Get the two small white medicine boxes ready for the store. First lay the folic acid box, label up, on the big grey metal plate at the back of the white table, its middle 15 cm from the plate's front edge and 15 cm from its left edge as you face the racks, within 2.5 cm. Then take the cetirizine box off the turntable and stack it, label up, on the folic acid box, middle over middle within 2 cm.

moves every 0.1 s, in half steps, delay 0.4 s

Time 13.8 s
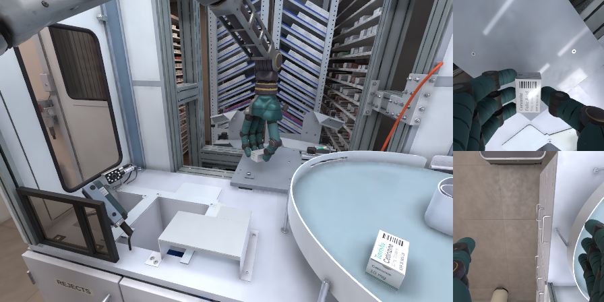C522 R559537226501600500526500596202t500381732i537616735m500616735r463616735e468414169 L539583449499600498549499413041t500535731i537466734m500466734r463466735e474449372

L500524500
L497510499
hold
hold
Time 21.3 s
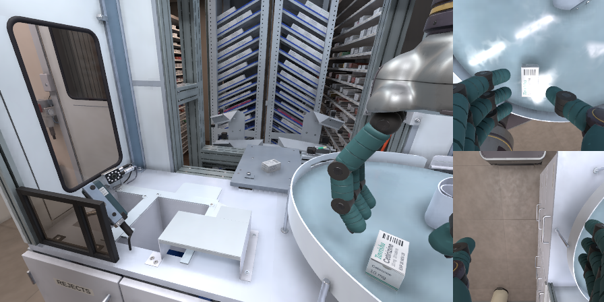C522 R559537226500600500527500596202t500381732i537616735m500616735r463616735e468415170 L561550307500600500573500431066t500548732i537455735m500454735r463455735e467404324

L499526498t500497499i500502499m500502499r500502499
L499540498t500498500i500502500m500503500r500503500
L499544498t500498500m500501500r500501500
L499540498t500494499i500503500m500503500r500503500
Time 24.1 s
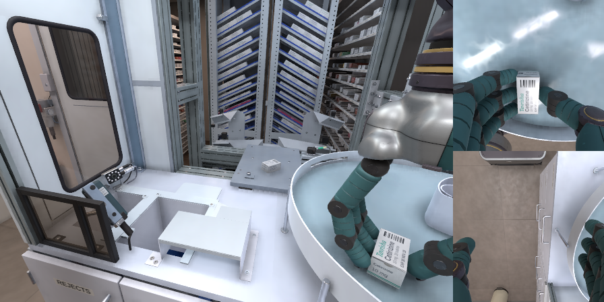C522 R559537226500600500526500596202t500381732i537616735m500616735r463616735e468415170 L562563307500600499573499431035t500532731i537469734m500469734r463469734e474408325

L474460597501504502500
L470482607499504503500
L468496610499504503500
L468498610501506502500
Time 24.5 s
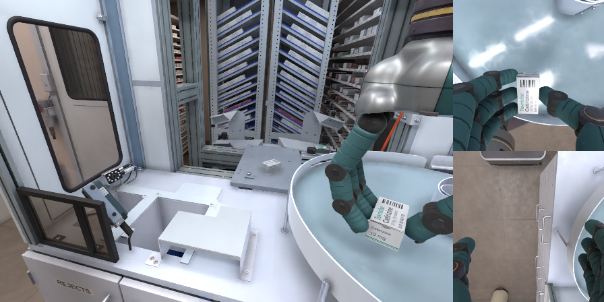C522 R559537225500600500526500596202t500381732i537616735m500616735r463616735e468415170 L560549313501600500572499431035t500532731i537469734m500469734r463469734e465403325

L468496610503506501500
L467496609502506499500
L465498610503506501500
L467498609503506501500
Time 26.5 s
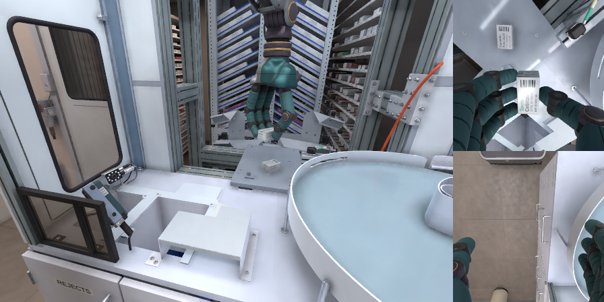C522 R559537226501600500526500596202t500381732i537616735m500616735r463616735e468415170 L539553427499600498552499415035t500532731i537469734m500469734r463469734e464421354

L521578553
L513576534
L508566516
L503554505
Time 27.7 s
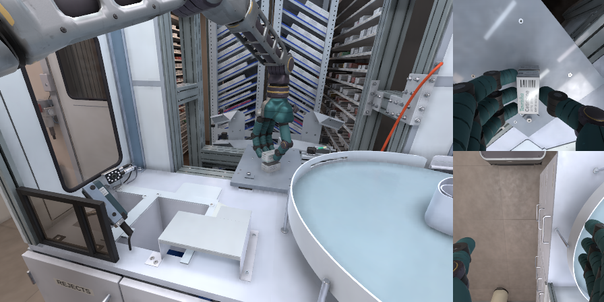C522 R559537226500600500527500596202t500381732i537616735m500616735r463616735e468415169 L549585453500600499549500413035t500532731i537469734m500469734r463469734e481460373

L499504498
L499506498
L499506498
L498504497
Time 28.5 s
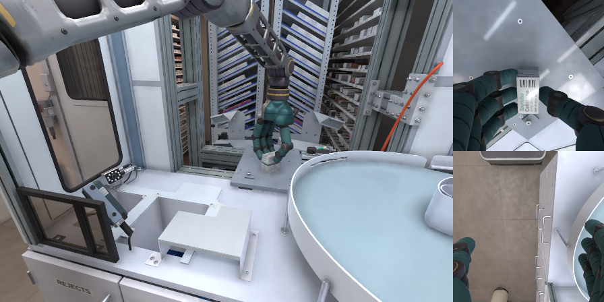C522 R559537226500600500526500596202t500381732i537616735m500616735r463616735e468415169 L549588453500600500549500413035t500532731i537469734m500469734r463469734e481461373

L498500497
L498502497
L497496499
hold
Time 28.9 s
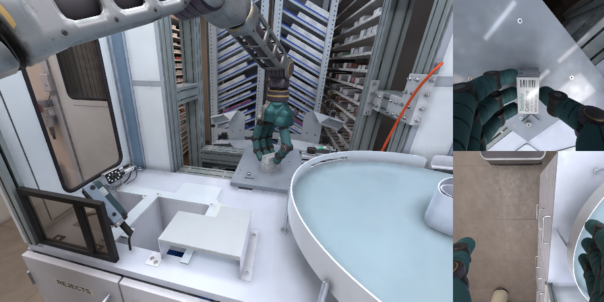C522 R559537226500600500527500596202t500381732i537616735m500616735r463616735e468415169 L549589453500600500549500413035t500532731i537469734m500469734r463469734e481461374

L496496498
L498496497
hold
hold
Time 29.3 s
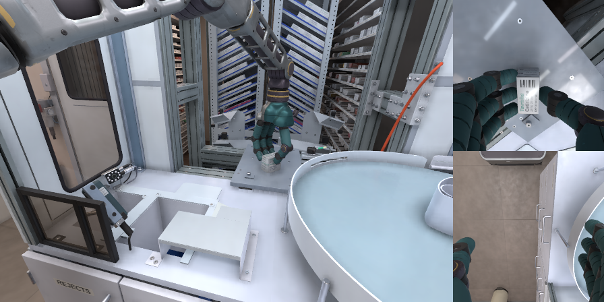C522 R559537225500600500527500596202t500381732i537616735m500616735r463616735e468415170 L550589453500600500549500413035t500532731i537469734m500469734r463469734e481461373

Lt500491497i500506498m500505499r500506498
Lt500496499i500503499m500502500r500503499
Lt500501500i500499500m500499500r500499500
Lt500501500
Lt500501500i500498500m500498500r500498500
Lt500502500i500498500m500498500r500498500
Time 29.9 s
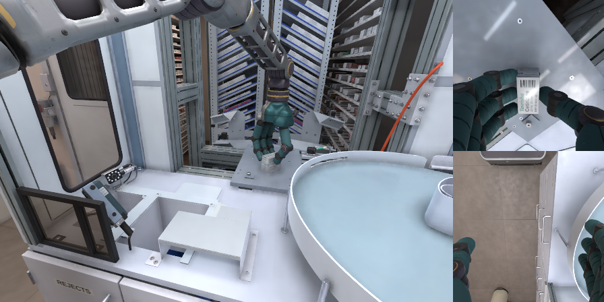C522 R559537226500600500526500596202t500381732i537616735m500616735r463616735e468415170 L550589453500600500549500413035t500532731i537469734m500469734r463469734e481461373

Lt500504500i500496500m500496500r500496500
Lt500512500i500491500m500490500r500491500
Li500490500r500490500
Li500493500m500493500
hold
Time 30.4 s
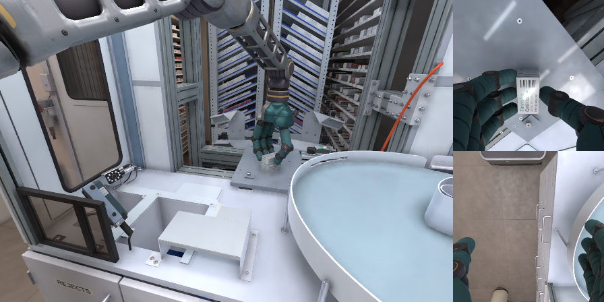C522 R559537226500600500527500596202t500381732i537616735m500616735r463616735e468415170 L550589453500600500549500413040t500535732i537466734m500466734r463467734e481462373

hold
hold
L496484498
L496470498
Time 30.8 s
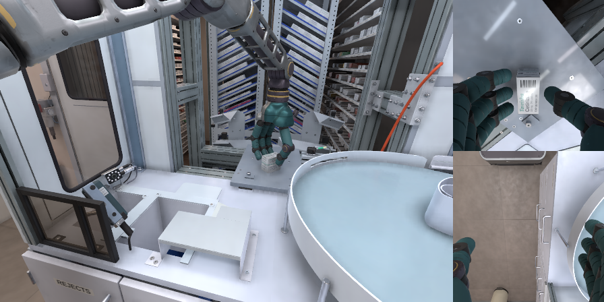C522 R559537226500600500526500596202t500381732i537616735m500616735r463616735e468415169 L550589453500600500549500413061t500546732i537457735m500457734r463456735e481462374

L499446498
L499426498
L493406493
L484394487
L471394471
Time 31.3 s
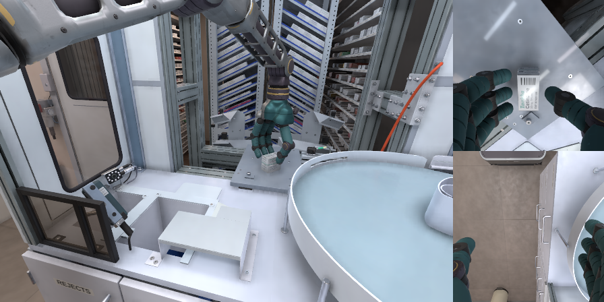C522 R559537226500600500527500596202t500381732i537616735m500616735r463616735e468415169 L549586453500600500549500413062t500546732i537457735m500456734r463456735e481460373

L455404455
L446424445
L442444443
L448460448
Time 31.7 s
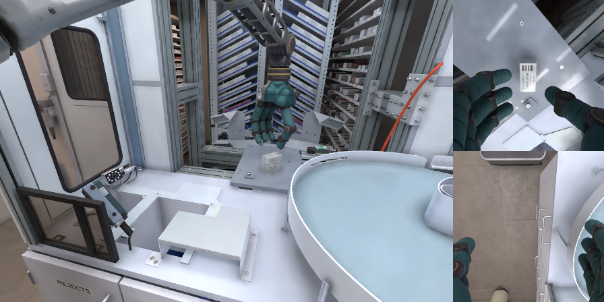C522 R559537226500600500527500596202t500381732i537616735m500616735r463616735e468415170 L548567451500600501549500413062t500546732i537457735m500456734r463456735e478450370

L457468457
L469476468
L478482478
L487490487
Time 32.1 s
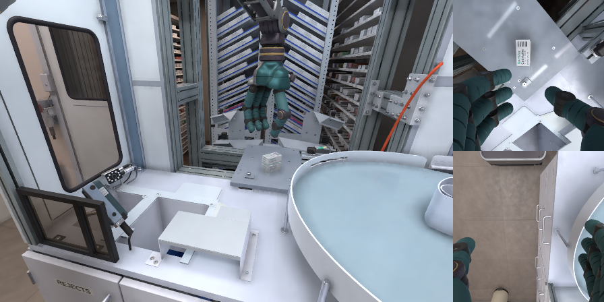C522 R559537225500600500527500596202t500381732i537616735m500616735r463616735e468415170 L537553440501600502549501413062t500546732i537457735m500456734r463456735e468430361

hold
hold
hold
hold
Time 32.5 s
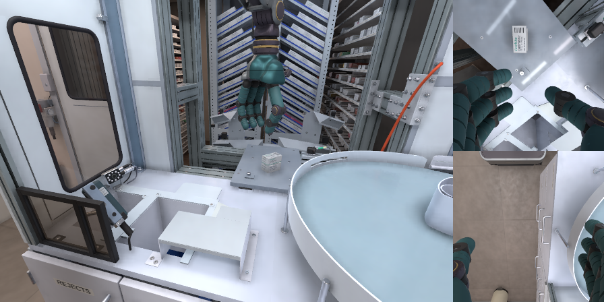C522 R559537226500600500527500596202t500381732i537616735m500616735r463616735e468415170 L532549435501600501549501413062t500546732i537457735m500456734r463456735e462421355

hold
hold
L498494497
hold
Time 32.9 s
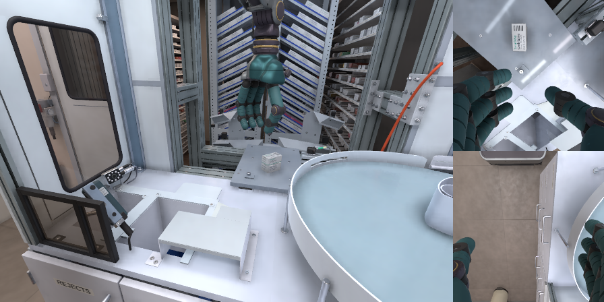C522 R559537226500600500526500596202t500381732i537616735m500616735r463616735e468415170 L532549434500600500549500413062t500546732i537457735m500456734r463456735e463422356

hold
L496496498
hold
hold
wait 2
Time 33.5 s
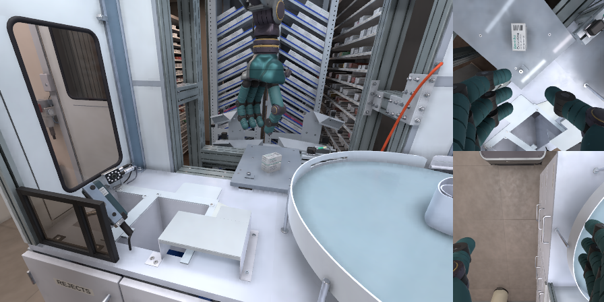C522 R559537225500600500527500596202t500381732i537616735m500616735r463616735e468415170 L532549434500600500549500413062t500546732i537457735m500456734r463456735e463421356

hold
hold
hold
hold
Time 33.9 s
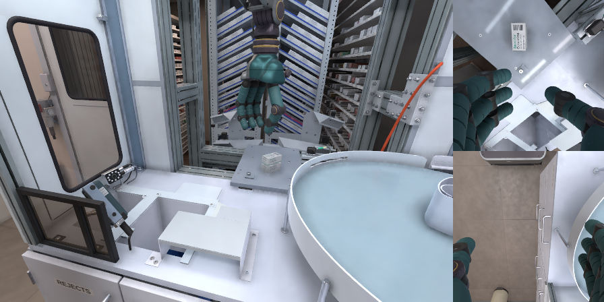C522 R559537226500600500527500596202t500381732i537616735m500616735r463616735e468415170 L531549434500600500549500413062t500546732i537457735m500456734r463456735e463421356

hold
hold
hold
hold
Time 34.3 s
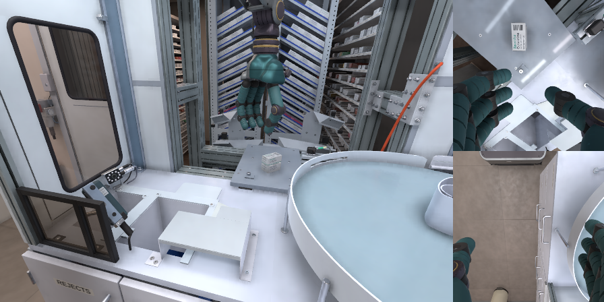C522 R559537226500600500527500596202t500381732i537616735m500616735r463616735e468415170 L531549434500600500549500413062t500546732i537457735m500456734r463456735e463421356

done
